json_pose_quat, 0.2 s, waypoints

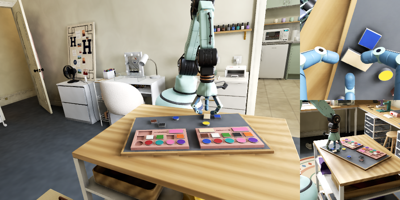R 151 -385 30, 0 0 -100, 15 -99 0, 40, tips 0 -28 132, 24 13 133, -24 14 133. Base. Camera 287 -1187 384, -44 84 -33, 89 44 -9
{"arm": {"position": [0.151, -0.385, 0.030], "rotation": [0.000, 0.997, 0.076, 0.000], "gripper": 0.040, "thumb": [0.000, -0.028, 0.132], "index": [0.024, 0.013, 0.133], "middle": [-0.024, 0.014, 0.133]}, "base": [0.000, 0.000, 0.000]}

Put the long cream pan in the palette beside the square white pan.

{"arm": {"position": [0.151, -0.384, 0.016], "rotation": [0.002, 0.997, 0.079, -0.002], "thumb": [0.000, -0.029, 0.132], "index": [0.024, 0.013, 0.132], "middle": [-0.025, 0.014, 0.133]}}
